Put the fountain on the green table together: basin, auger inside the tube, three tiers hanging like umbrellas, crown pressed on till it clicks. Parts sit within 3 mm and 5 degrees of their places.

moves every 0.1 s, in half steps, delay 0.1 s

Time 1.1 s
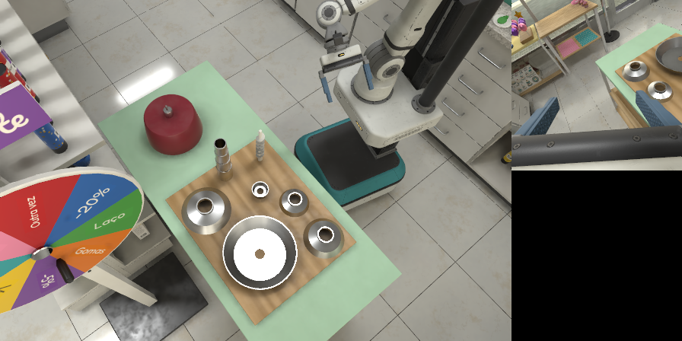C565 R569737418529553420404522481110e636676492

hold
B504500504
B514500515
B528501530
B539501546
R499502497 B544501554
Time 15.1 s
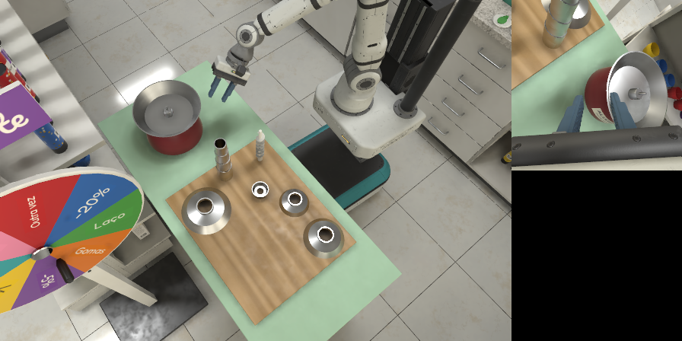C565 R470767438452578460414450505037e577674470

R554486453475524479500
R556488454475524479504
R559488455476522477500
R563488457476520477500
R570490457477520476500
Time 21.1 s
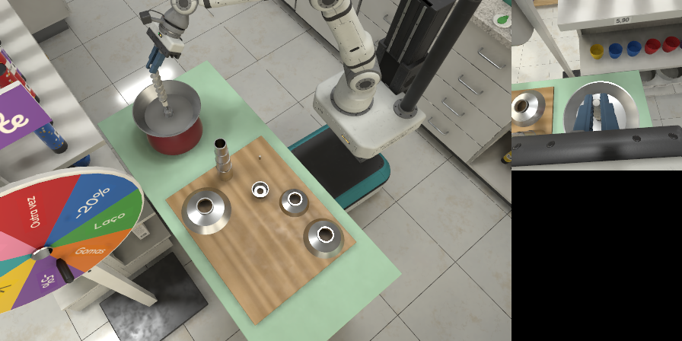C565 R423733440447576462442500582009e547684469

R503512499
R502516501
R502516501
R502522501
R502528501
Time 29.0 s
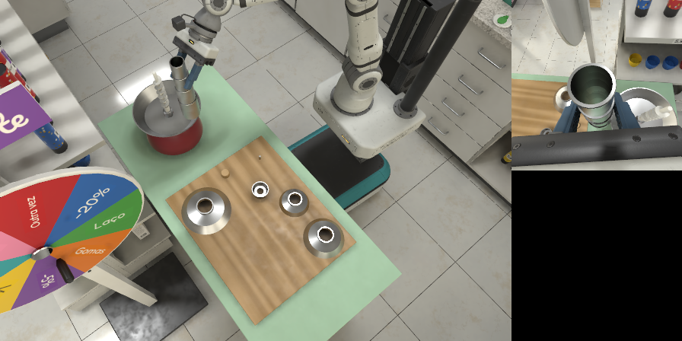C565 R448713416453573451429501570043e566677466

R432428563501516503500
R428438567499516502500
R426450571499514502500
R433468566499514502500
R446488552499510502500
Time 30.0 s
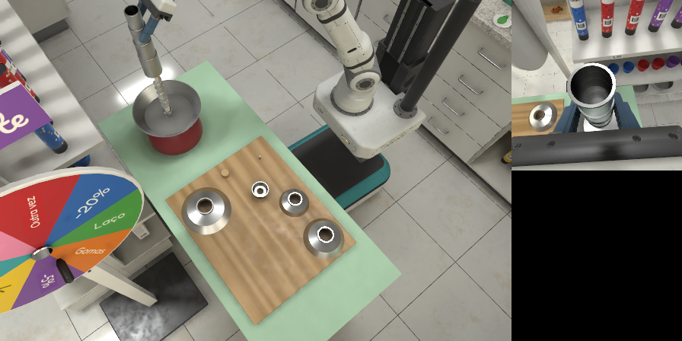C565 R422698440443572461443500582043e543686469

hold
hold
R500510500
R500524500
R503538499
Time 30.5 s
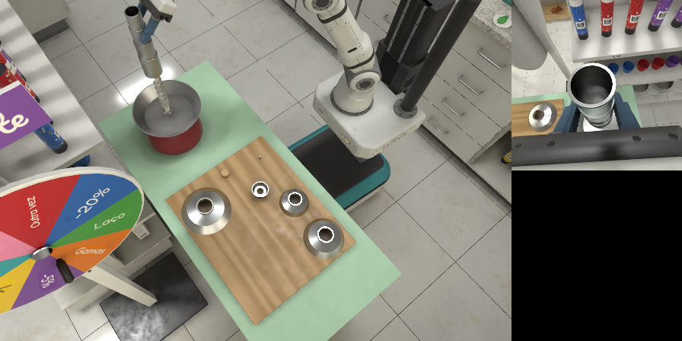C565 R422699440443573461443500582043e543686469

R503546499
R503550499
R502556501
R502568501
R502580501
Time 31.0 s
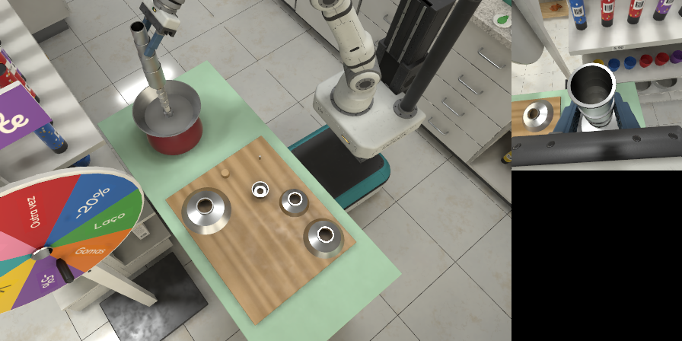C565 R423712440443572461443500582043e547684469

R502590501
R502592501
R502592501
R502590501
R502582501
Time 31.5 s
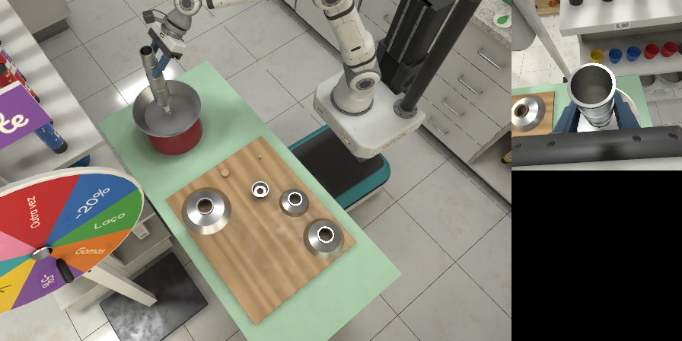C565 R423735440443572461443500582043e549683469

R502568501
R502546501
R502532501
R502528501
R502532501
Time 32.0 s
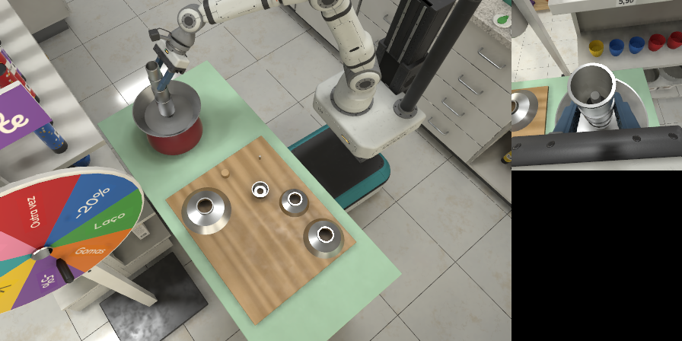C565 R423750440443573461443500582043e547685469

R500530500
R500524500
hold
hold
hold
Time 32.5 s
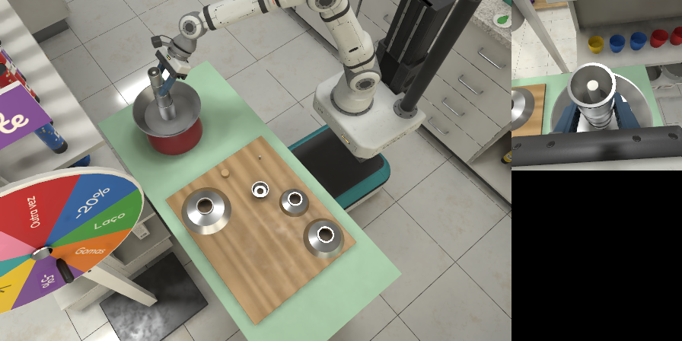C565 R423755440443572461443500582043e545685469

hold
R500500500500500500518
hold
hold
hold
hold
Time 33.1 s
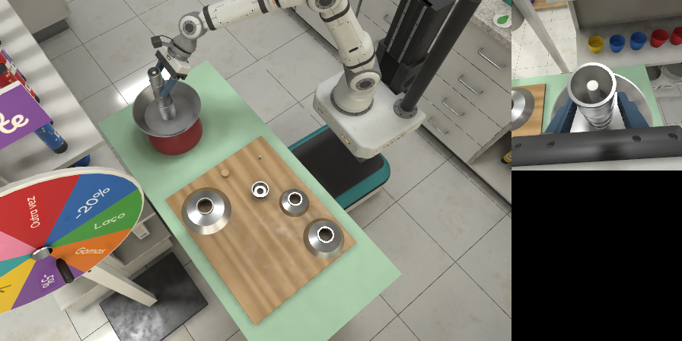C565 R423755440443573461443500582061e545685469

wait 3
R516480512
R532460520500502500504
R549450523
R558458515500500500506
R565476498500498500500
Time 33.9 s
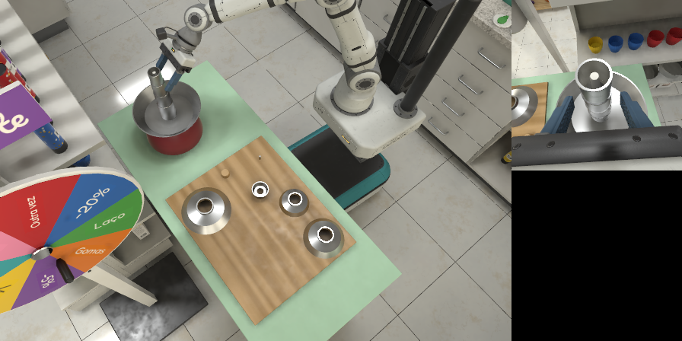C565 R429749443443572461444500583065e552682470

R572490478500494500503
R574512454500488500500
R572530437499484502503
R565546422497482501500
R558554413497482501503
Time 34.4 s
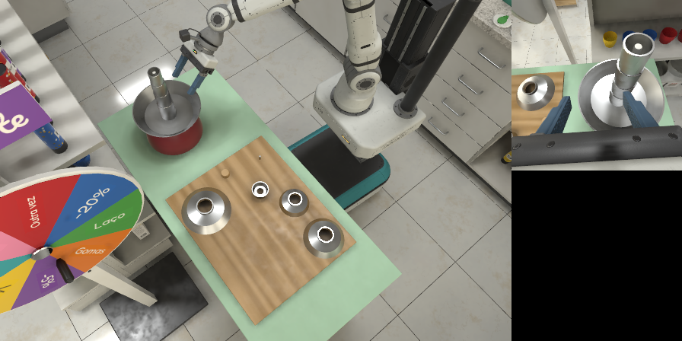C565 R448750434445571456437499578073e568676469

R548560407497480501500
R540564405497478501504
R533564404497478501500
R526566405499480502503
R521566402499482502500
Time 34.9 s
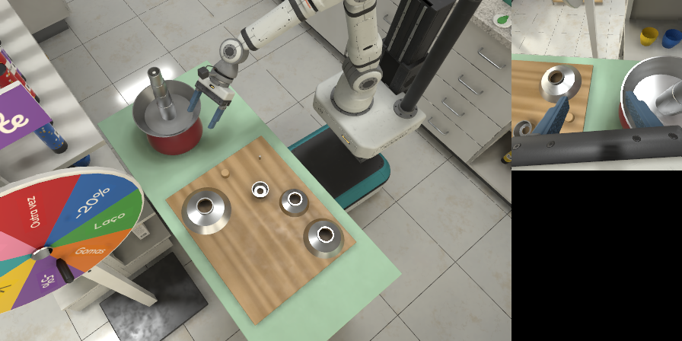C565 R458763413453570447426500567080e565677465

R516566401497482501503
R509566402497482501500
R505564402496482503500
R500564402496484503500
R497566404497486501500
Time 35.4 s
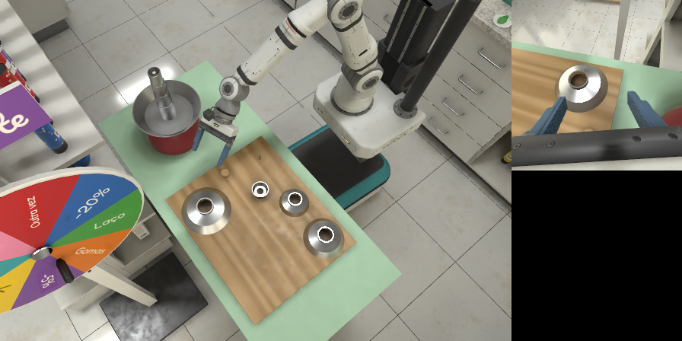C565 R461780389460569440416500555086e553683454

R492562408497486501500
R490558416497488501500
R490546437497492501500
R490532457499496502500
R493514480499498502500
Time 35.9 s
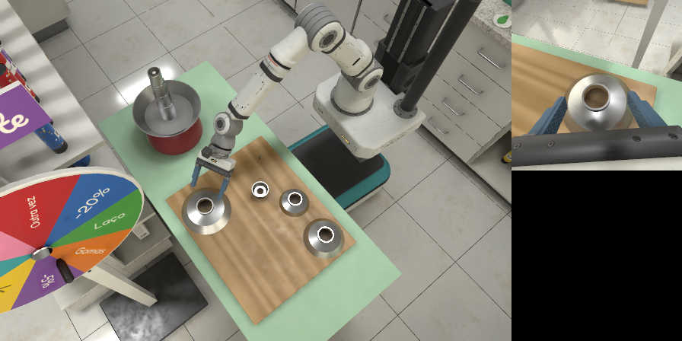C565 R460796366467568435411500545086e539695440

hold
R500500500
hold
hold
R498516495
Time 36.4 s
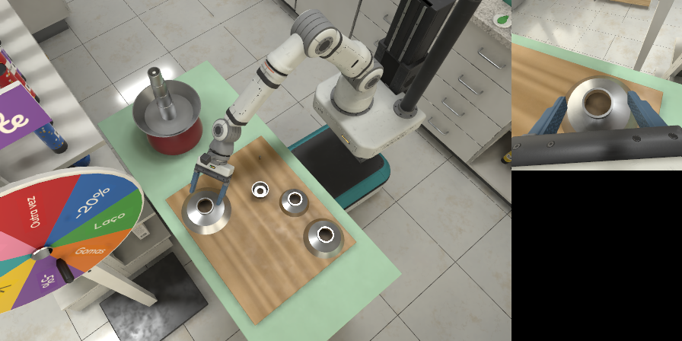C565 R459798365467568434410500545086e538696439

R494532490500500500491
R491544483
R491542483500500500487
R495532488
R497524494
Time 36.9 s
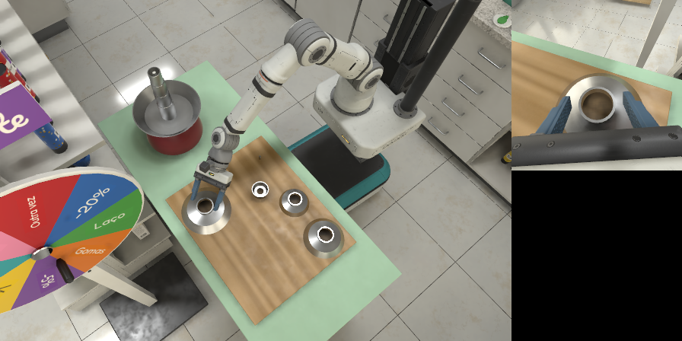C565 R458806362467568434410500544073e534701436

R497512496
hold
hold
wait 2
R500500500500500500470
R500502500
